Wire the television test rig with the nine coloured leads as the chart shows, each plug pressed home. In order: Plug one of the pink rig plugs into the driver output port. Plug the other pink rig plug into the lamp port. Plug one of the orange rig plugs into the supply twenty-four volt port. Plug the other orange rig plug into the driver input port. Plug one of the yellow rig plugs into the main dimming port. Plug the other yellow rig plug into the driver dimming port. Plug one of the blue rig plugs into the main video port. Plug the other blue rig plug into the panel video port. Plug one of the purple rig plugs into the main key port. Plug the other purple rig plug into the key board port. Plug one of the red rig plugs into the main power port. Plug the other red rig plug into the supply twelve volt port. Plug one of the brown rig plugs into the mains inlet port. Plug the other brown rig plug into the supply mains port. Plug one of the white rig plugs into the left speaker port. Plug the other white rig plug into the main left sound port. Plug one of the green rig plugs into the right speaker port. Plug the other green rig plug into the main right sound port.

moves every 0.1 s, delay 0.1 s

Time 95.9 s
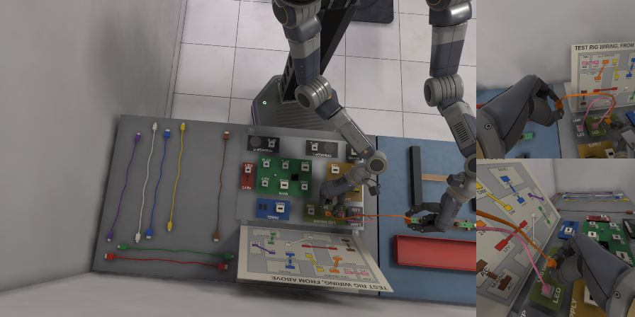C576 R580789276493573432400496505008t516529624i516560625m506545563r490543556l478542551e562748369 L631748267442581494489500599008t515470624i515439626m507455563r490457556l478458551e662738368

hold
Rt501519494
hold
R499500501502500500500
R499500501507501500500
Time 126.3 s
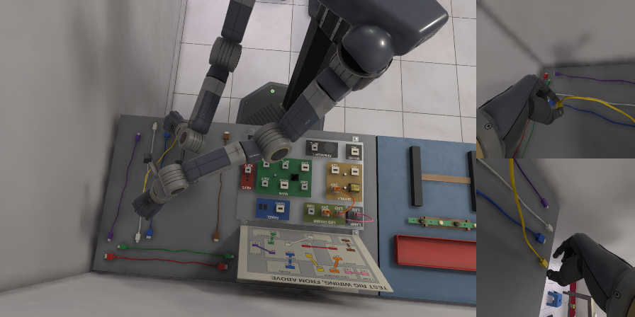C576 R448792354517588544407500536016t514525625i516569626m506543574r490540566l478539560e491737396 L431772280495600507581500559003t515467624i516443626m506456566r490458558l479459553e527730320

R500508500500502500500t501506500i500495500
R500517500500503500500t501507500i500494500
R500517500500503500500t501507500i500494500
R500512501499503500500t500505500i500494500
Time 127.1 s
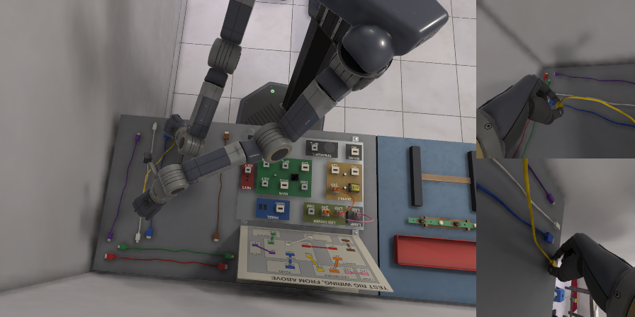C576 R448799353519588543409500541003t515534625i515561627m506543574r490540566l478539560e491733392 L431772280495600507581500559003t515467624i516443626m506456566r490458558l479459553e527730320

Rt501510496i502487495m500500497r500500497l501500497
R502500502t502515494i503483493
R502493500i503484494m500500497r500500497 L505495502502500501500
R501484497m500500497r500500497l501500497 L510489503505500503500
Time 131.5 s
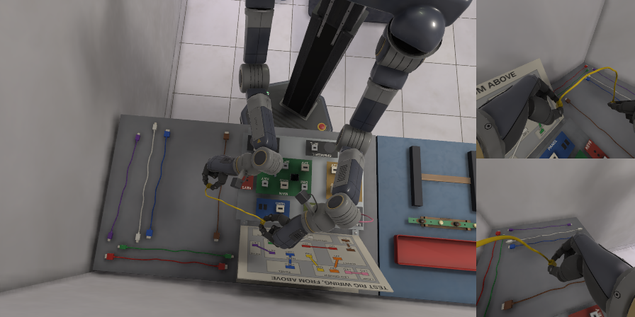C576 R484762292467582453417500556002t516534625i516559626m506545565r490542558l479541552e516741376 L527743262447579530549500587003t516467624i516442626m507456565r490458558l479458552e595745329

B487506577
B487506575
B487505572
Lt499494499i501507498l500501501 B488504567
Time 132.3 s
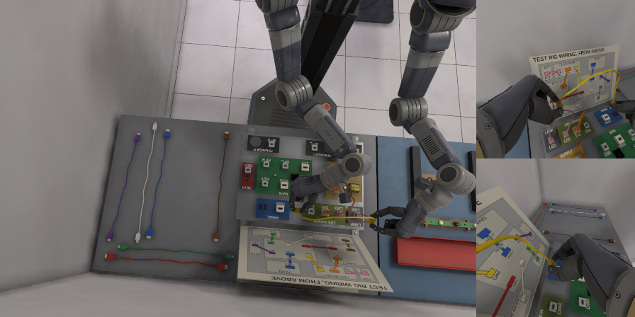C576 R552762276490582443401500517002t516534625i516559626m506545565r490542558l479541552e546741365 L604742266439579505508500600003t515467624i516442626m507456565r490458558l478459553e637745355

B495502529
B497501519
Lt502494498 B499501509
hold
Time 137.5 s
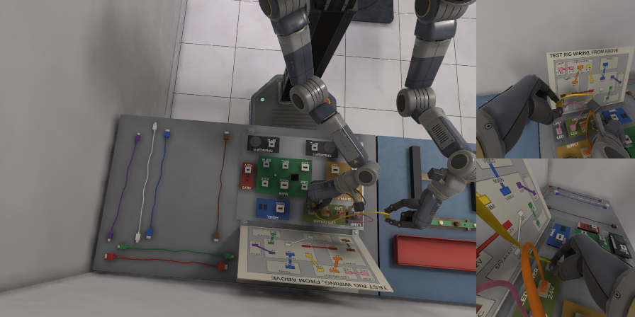C576 R568789279492589456401496511000t515540623i517551624m506545563r490543556l478542550e556739363 L612741270439579499498500600003t515467624i516442626m507455563r490457556l478458551e643745361

R499495501
R499495502
hold
hold
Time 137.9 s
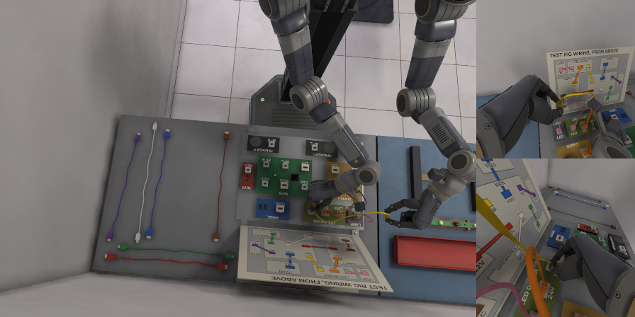C576 R568787279492589455401496511000t515540623i517551624m506545563r490543556l478542550e556739363 L612741270439579499498500600003t515467624i516442626m507455563r490457556l478458551e643745361

hold
R499496501t500503499i500498499m500500501r500500501l500500501
R499490501t500496500i499506501m500501504r500500503l501499503
R499479501t500488501i499515502m500499508r500498507l501498507
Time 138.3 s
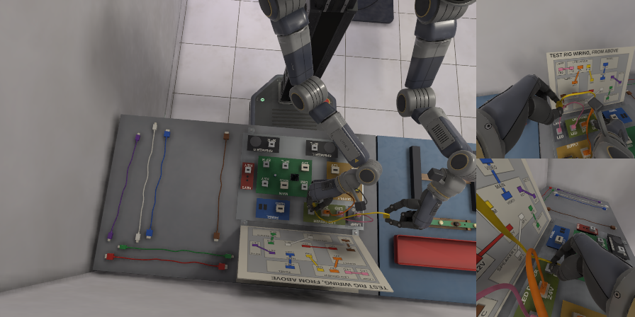C576 R568786279492589455401496511000t515540623i517552624m506545563r490543556l478542551e556739363 L612741270439579499498500600003t515467624i516442626m507455563r490457556l478458551e643745361

R499469501500499501500t500485501i498517501m500499509r500498508l501498505
R499460501501496501500t501487501i499514501
R499454501503492502500t500494500i499506500m500499504r500499503l500500502
R498451501504489502500m500500502r500500502
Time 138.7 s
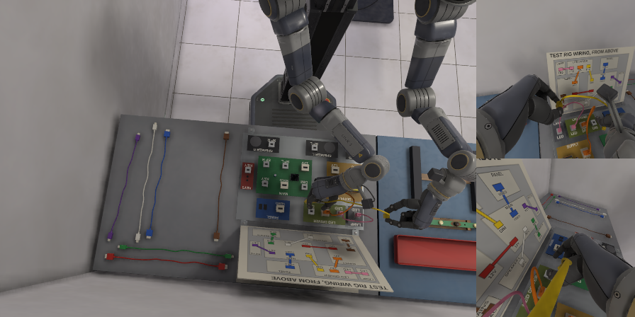C576 R568771279493590456400495506017t515524624i515569625m506544573r490541564l478539557e555739363 L612741270439579499498500600003t515467624i516442626m507455563r490457556l478458551e643745361

R496453502504487502500 L499498502
R489464506504486503500r500500501l501500501 L499493501500500497500
R482475512505485503500i500499500 L498487501499501493500
R473486516505484503500t500501500l500500501 L496478501499502488500t502491497l501500499
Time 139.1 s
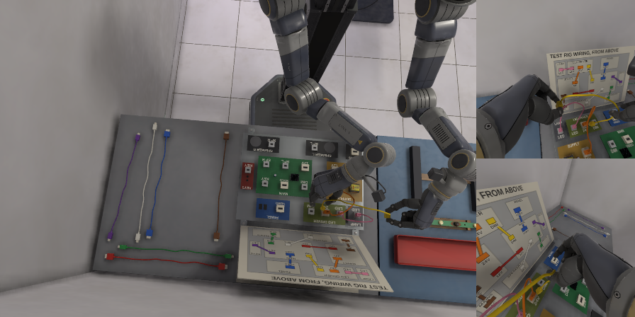C576 R565753280498592462401492485018t515524624i515570625m507544574r490541566l479539558e552740362 L612740270441581499498500600003t515467624i516442626m507455563r490457556l478458551e643744361

R468493520505483503500 L495471501499502484500
R466496521505483504500 L495468501499503482500
R466497521505484504500 L496468501499503482500
R467497521505484503500 L497468501499503482500
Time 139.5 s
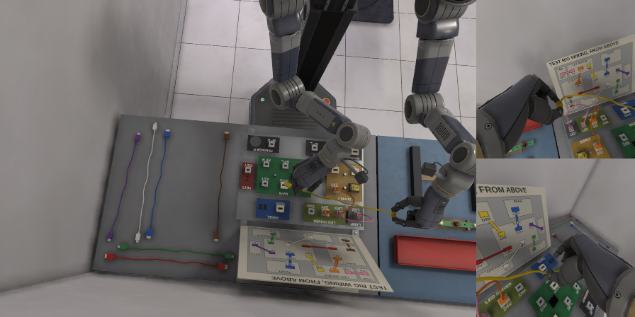C576 R551750289502595469409489459017t515524624i515569625m507544574r490540566l478539559e541748369 L611728269463593500502501600003t516466624i516442626m507455563r490457556l478458551e643736352

R468496521506484503500 L496468501499503482500
R468496520506483504500 L496467501499503482500
R467496520505483503500 L496468501499503482500
R467496521505484503500 L496469501499503482500
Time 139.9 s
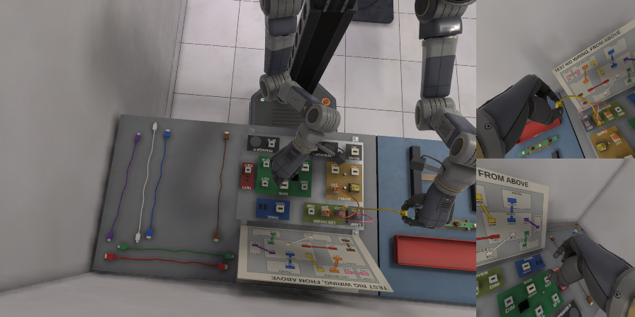C576 R537749298504598478423490437017t515525624i515569625m507544574r490540566l478539559e532754378 L611714269489599500507501600003t516466624i516442626m507455563r490457556l478458551e643723342

R467496521506484504500 L496471501498503483500
R468496521506483504500 L497477501499502487500
R468496521505483503500 L498485501499501491500
R468496520505484503500 L500493501
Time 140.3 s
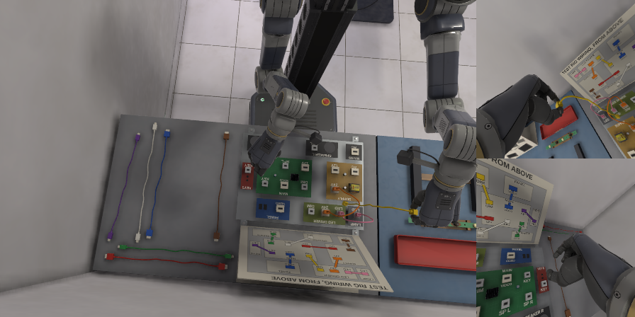C576 R522747307504599488442492419017t515525624i515569625m507544574r490540566l478539559e527757385 L610703269512599499511500599003t516466624i516442626m507455563r490457556l478458551e640710336

R469496521506484503500 L501497501500500499500
R469496521506484503500 L501499501
R471497519505485503500
R478497514503488503500
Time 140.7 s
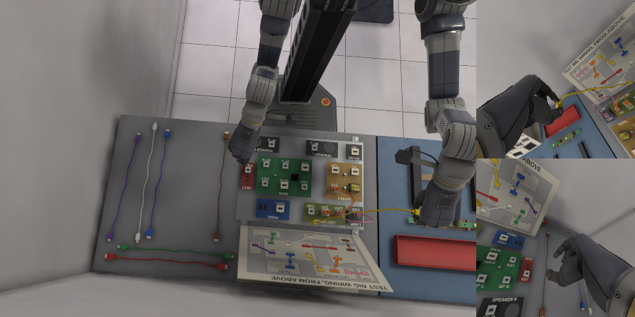C576 R508746316502600497464497407017t515525624i515569625m507544574r490540566l478539559e523757387 L611702269515599499511500599003t516466624i516442626m507455563r490457556l478458551e640708335

R485498510502492502500
R493499506502496501500
hold
hold
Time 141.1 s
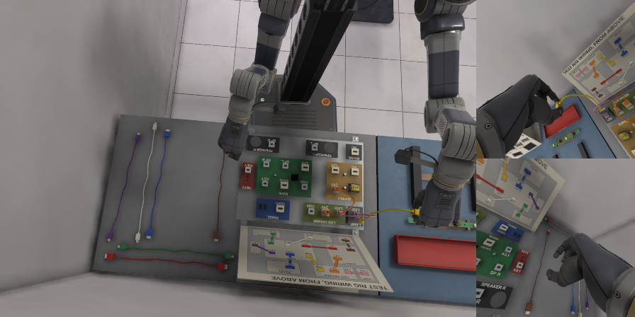C576 R502745319500600500474500403017t515525624i515569625m507544574r490540566l478539559e521757386 L610702269515599498511500599003t516466624i516442626m507455563r490457556l478458551e640708335

hold
hold
hold
R501499500 L501500501
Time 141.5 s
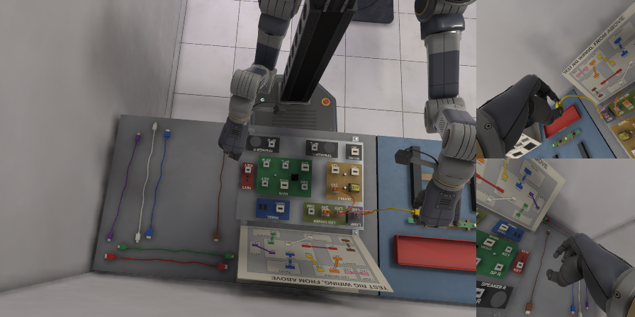C576 R502745319500600500474500403017t515525624i515569625m507544574r490540566l478539559e521757386 L610702269515599498511500599003t516466624i516442626m507455563r490457556l478458551e640708335

hold
hold
hold
L500500502 B501500498
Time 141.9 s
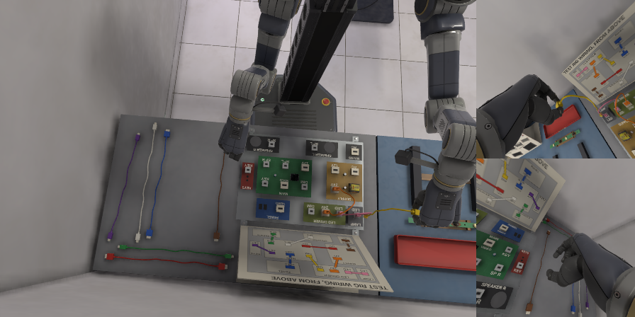C576 R502745319500600500474500403017t515525624i515569625m507544574r490540566l478539559e521757386 L611702269515599498511500599003t516466624i516442626m507455563r490457556l478458551e640708335

B502498491
B504496481
R499500501 B507493471
B510491462
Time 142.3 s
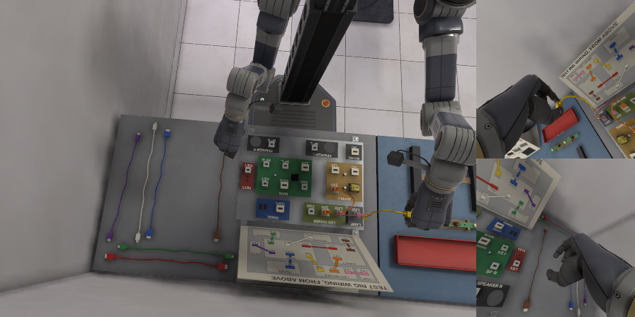C576 R497745321499600500470500405017t515525624i515569625m507544574r490540566l478539559e519757387 L603702267514599498515500599003t516466624i516442626m507455563r490457556l478458551e636709333

Lt500491497 B511490453
B513488445
B514486438
B515485433
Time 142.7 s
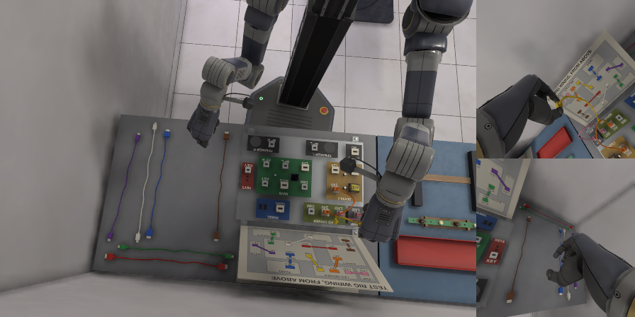C576 R476745330499600500456500410017t515525624i515569625m507544574r490540566l478539559e509757391 L573702260514599496530500595003t515466624i516442626m507455563r490457556l478458551e618709321

B516484428
B518483425
R500500501 B518482422
B518482421
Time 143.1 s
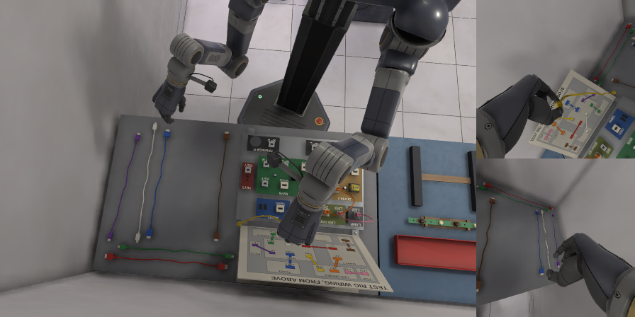C576 R449745349500600500437500423017t515525624i515569625m507544574r490540566l478539559e495757401 L528702259513599493551500586003t515466624i516442626m507455563r490457556l478458551e586709309

B518482422
B517483424
B516484427
B516485432
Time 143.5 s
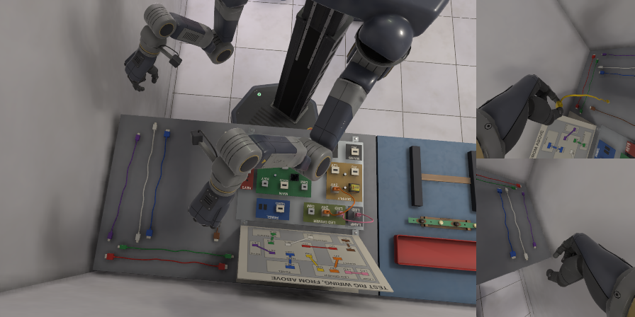C576 R426746376500600500420500440017t515525624i515569625m507544574r490540566l478539559e483757415 L480702270511599490570500572003t515466624i516442626m507455563r490457556l478458551e549709304

B515486437
B513487444
B512489451
B510491459
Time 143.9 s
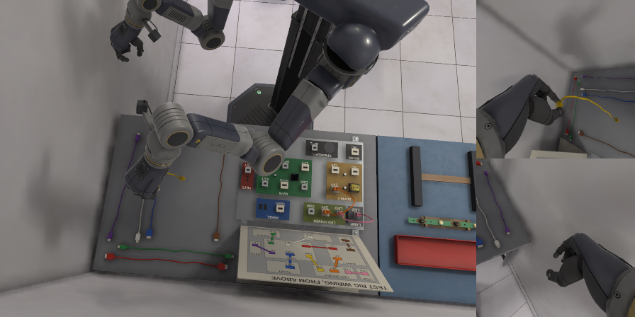C576 R412746400500600500410500456017t515525624i515569625m507544574r490540566l478539559e476757429 L446702286509599488582500557003t515466624i516442626m507455563r490457556l478458551e519709306

B507493468
L503499499 B505495478
B503498488
hold
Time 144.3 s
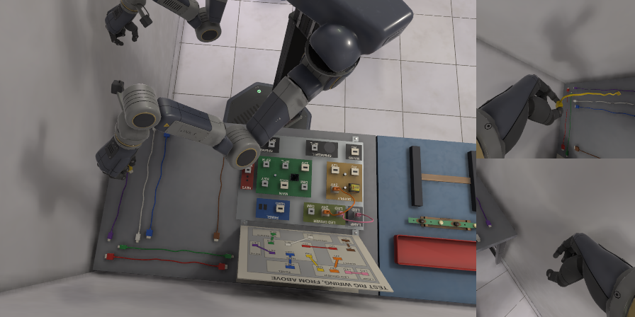C576 R408746412500600500407500464017t515525624i515569625m507544574r490540566l478539559e473757436 L431702296508599487587500550003t515466624i516442626m507455563r490457556l478458551e503709310

hold
hold
hold
hold
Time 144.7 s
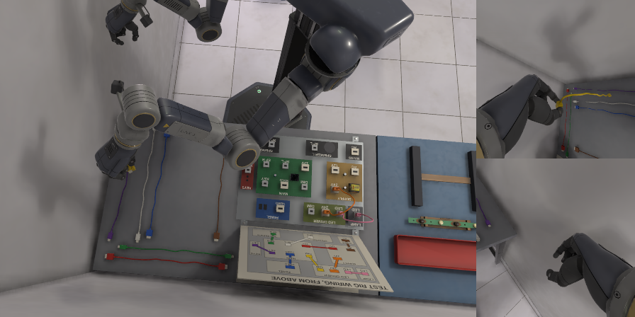C576 R408745412500600500407500464017t515525624i515569625m507544574r490540566l478539559e473757437 L432702295507599487587500550003t515466623i516442626m507455563r490457556l478458551e502708310

L496500509499500499500
L492500518497499499500
L485501530495499498500
L479501540494498496500
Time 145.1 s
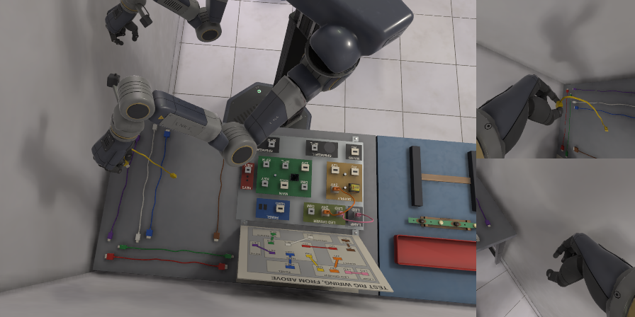C576 R408745412500600500407500464017t515525624i515569625m507544574r490540566l478539559e473757437 L428703300509598484586500551003t515466623i516442626m507455563r490457556l478458551e500708312

L476501545493498495500
L475502547492498496500
L476502547492498496500
L476502546492498496500
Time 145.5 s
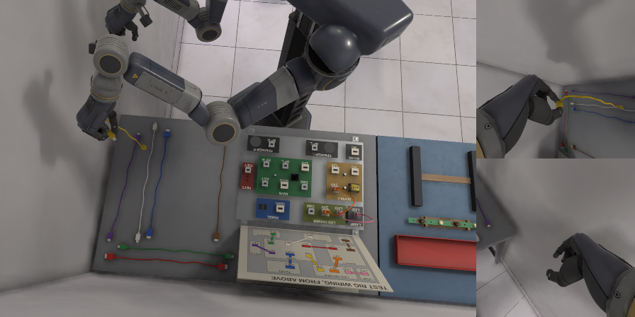C576 R408745412500600500407500464017t515525624i515569625m507544574r490540566l478539559e473757437 L417704320517595474585499553003t515466623i516442626m507455563r490457556l478458551e491702324

L476503544493498496500
L479505541493498497500t501490498i502511497
L486511530494499498500t501488497i502513496
L495520516496499498500t502486496i503515495
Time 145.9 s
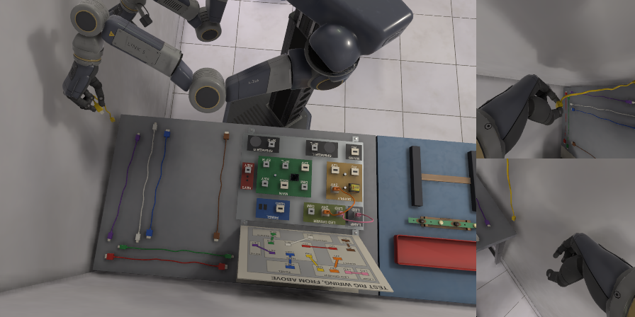C576 R408745412500600500407500464017t515525624i515569625m507544574r490540566l478539559e473757437 L406706338524590464583500556003t515466624i516442626m507455563r490457556l478458551e483693343

L504529499t501488496i502512495
L510536488t501491497i501509497
L513539484e510532478
L514539485
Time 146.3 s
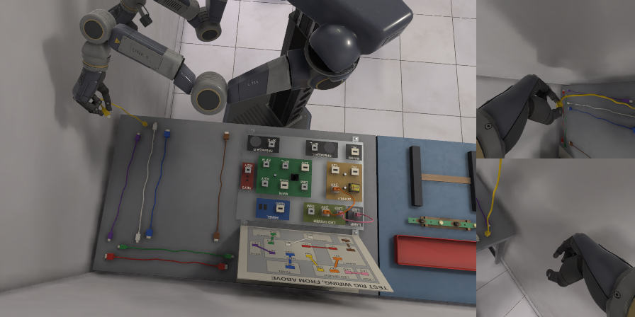C576 R408745412500600500407500464017t515525624i515569625m507544574r490540566l478539559e473757436 L408720337526589462583500557003t515466624i516442626m507455563r490457556l478458551e483700344

L513539486
L513538486500499500500
L514536485
L515534483
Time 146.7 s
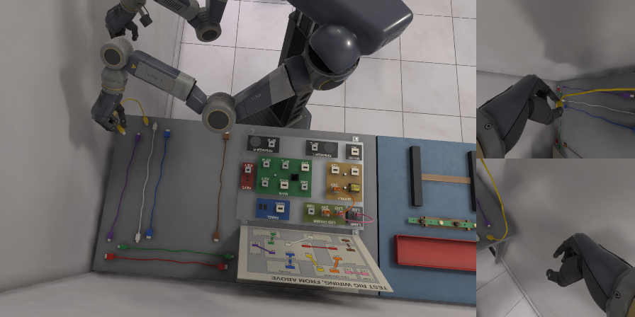C576 R408745412500600500407500464017t515525624i515569625m507544574r490540566l478539559e473757437 L413737331526589463582500557003t515466624i516442626m507455563r490457556l478458551e490714336

L517530480501499500500
L519524477
L521520475500499500500
L522520474
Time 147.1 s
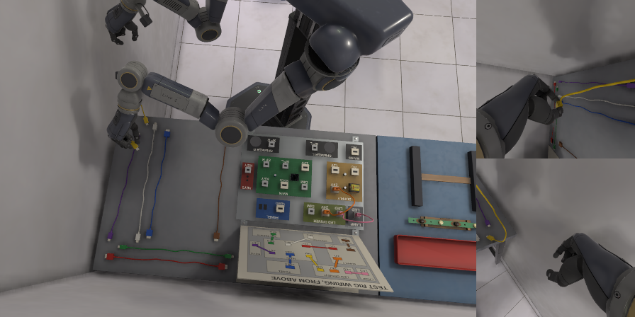C576 R408745412500600500407500464017t515525624i515569625m507544574r490540566l478539559e473757437 L421750322526589464581500558003t515466624i516442626m507455563r490457556l478458551e498725330

L522519474500499500500e523516484
L520517476
L513510485500499500500
hold
